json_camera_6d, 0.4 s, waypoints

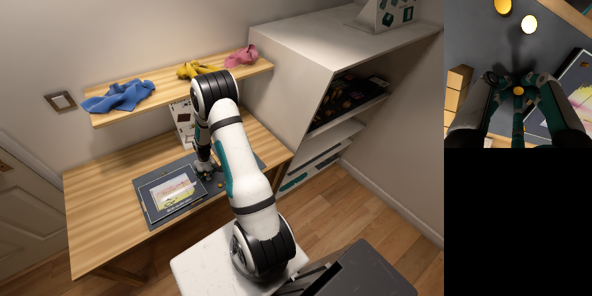R -87 141 1036, 0 64 77, -100 5 -4, 28, tips 0 -22 147, 21 -7 147, 13 18 147, -13 18 147, -21 -7 146. Base. Head -32 50. Camera 911, 0 -64 -77
{"arm": {"position": [-0.087, 0.141, 1.036], "rotation": [0.068, 0.766, -0.640, -0.998, 0.053, -0.042], "gripper": 0.028, "thumb": [0.000, -0.022, 0.147], "index": [0.021, -0.007, 0.147], "middle": [0.013, 0.018, 0.147], "ring": [-0.013, 0.018, 0.147], "little": [-0.021, -0.007, 0.146]}, "base": [0.000, 0.000, 0.000], "head": [-0.559, 0.874]}

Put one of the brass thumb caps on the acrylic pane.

{"arm": {"position": [-0.088, 0.141, 1.037], "rotation": [0.068, 0.767, -0.638, -0.998, 0.053, -0.042], "gripper": 0.020, "thumb": [0.000, -0.017, 0.147], "index": [0.016, -0.006, 0.147], "middle": [0.010, 0.014, 0.147], "ring": [-0.010, 0.014, 0.147], "little": [-0.017, -0.005, 0.146]}, "base": [0.000, 0.000, 0.000], "head": [-0.557, 0.875]}
